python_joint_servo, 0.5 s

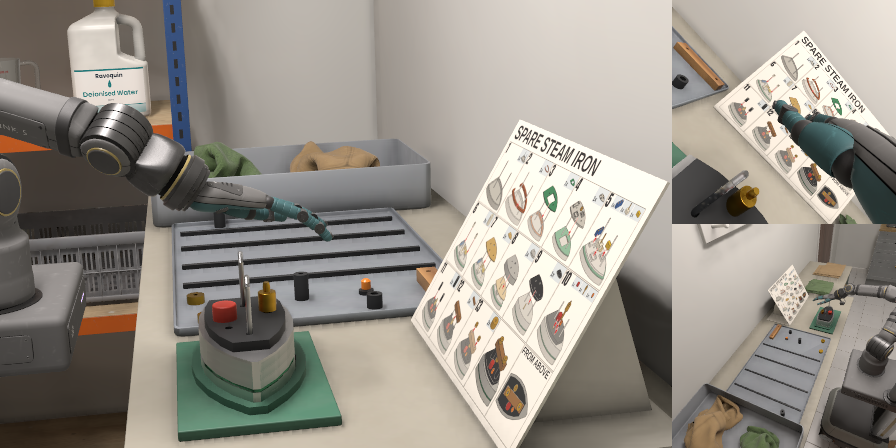R joints 117 48 83 106 -14 27 -45, 432 -303 141, 27 0 -96, 96 1 27, 28, tips 58 77 69, 20 117 85, 3 117 96. Torso joints 464. Base. Camera 355 -1471 467, 13 96 -24, 99 -15 -4
arm.servo_j([2.043, 0.833, 1.442, 1.855, -0.240, 0.478, -0.793])
arm.gripper.move(0.028)
arm.move_thumb(0.058, 0.077, 0.069)
arm.move_index(0.020, 0.117, 0.085)
arm.move_middle(0.003, 0.117, 0.096)
torso.move(0.464)
base.move(0.000, 0.000, 0.000)

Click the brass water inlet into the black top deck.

arm.gripper.move(0.000)
arm.move_thumb(0.036, 0.056, 0.075)
arm.move_index(0.014, 0.047, 0.107)
arm.move_middle(0.004, 0.039, 0.079)
